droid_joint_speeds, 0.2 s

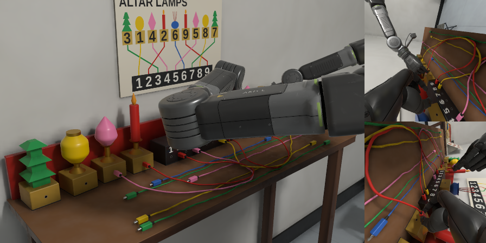R joints 101 47 -119 88 107 -19 -74, 613 -209 67, 64 -11 -76, 4 99 -11, 0, tips 12 38 123, 16 60 126, 6 45 62, -10 43 56, -22 42 51. L joints 80 28 -78 98 65 -45 -39, 557 -28 143, 65 -8 -76, 12 99 0, 8, tips 15 -30 124, 15 -64 125, 6 -43 74, -10 -41 65, -22 -40 59. Torso joints 261. Base. Camera -154 809 469, 70 -64 -30, -68 -74 -1

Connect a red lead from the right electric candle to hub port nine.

[0.04, -0.17, -0.31, -0.08, -0.31, 0.24, 0.62, 1.00, 0.000, 0.000, 0.000, 0.000, 0.000, 0.000, 0.000, 0.000, 0.000, 0.000, 0.000, 0.000, 0.000, 0.000, 0.000, 0.00, 0.00, 0.00, 0.00, 0.00, 0.00, 0.00, 0.91, 0.000, 0.000, 0.000, 0.000, 0.000, 0.000, 0.000, 0.000, 0.000, 0.000, 0.000, 0.000, 0.000, 0.000, 0.000, 0.000, 0.000, 0.000, 0.00]
